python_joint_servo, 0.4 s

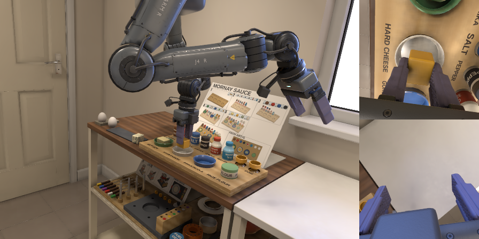R joints -31 4 0 138 2 -69 -3, 372 -262 294, 61 -4 -79, 5 -100 9, 94. L joints 15 34 -83 111 -58 -68 83, 119 98 81, 0 0 -100, 84 54 0, 33. Torso joints 648. Base. Camera -137 -888 453, 22 94 -27, 98 -20 9
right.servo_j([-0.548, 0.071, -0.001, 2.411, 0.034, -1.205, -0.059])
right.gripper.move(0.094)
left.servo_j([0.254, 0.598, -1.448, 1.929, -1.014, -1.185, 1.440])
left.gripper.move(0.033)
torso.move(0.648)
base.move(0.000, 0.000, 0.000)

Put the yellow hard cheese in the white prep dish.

right.servo_j([-0.548, 0.070, 0.000, 2.411, 0.033, -1.205, -0.059])
left.servo_j([0.288, 0.594, -1.517, 1.876, -0.883, -1.149, 1.359])
left.gripper.move(0.028)
